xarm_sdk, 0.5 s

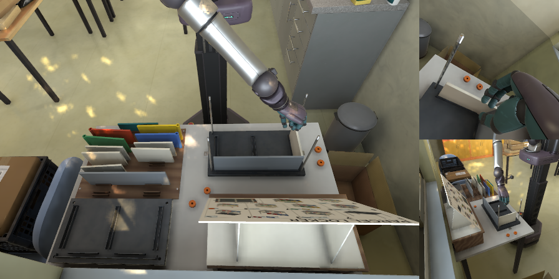R 499 306 202, -1 1 -100, 11 99 1, 14, tips 15 32 125, 24 61 125, 6 61 125, -10 39 65, -22 39 58. Base. Camera 1058 71 917, -57 -6 -82, -3 100 -6
arm.set_servo_cartesian([498.7, 306.0, 202.1, 179.5, -0.5, 173.5])
arm.set_gripper_position(123)
arm.move_thumb(15.1, 32.3, 124.9)
arm.move_index(23.9, 61.4, 124.9)
arm.move_middle(5.9, 61.0, 125.2)
arm.move_ring(-9.9, 39.3, 64.9)
arm.move_little(-21.6, 39.5, 58.2)
base.move(0.0, 0.0, 0.0)

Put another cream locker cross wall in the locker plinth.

arm.set_servo_cartesian([506.7, 173.8, 247.1, 180.1, -0.7, 150.4])
arm.move_thumb(14.4, 31.6, 124.8)
arm.move_index(24.0, 61.4, 124.9)
arm.move_middle(5.9, 60.8, 125.2)
arm.move_ring(-9.9, 40.2, 65.5)
arm.move_little(-21.4, 39.5, 58.7)
